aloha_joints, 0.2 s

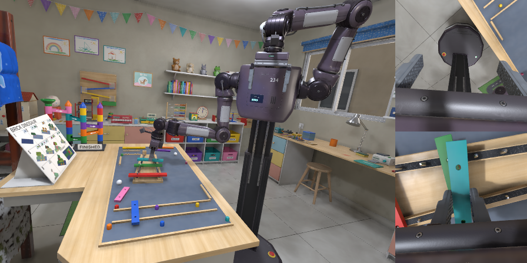R joints -4 -5 53 106 15 -87 -9, 283 -549 84, 11 -18 -98, -86 -51 0, 25. L joints 164 13 -124 110 -50 63 -172, 374 27 522, 0 0 -100, 0 -100 0, 110. Torso joints 832. Base. Camera 1144 97 484, -90 -39 -20, -41 91 10
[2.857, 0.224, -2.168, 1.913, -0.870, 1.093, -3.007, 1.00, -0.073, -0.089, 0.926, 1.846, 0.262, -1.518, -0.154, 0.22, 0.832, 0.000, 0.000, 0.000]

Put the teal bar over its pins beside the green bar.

[2.859, 0.225, -2.168, 1.915, -0.870, 1.093, -3.007, 1.00, 0.004, -0.093, 1.086, 1.810, 0.154, -1.521, -0.323, 0.00, 0.832, 0.000, 0.000, 0.000]
